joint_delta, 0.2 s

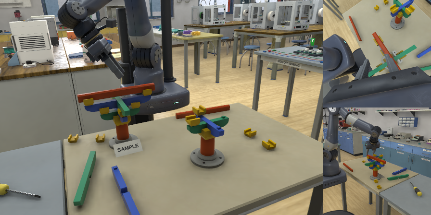R joints 52 20 92 26 87 -131, 342 -196 243, 16 51 -84, 96 -29 0, 46. Torso joints 482. Base. Camera 1136 -363 435, -86 34 -38, 38 92 -4

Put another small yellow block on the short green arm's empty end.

R566544477469507436500 B500500500
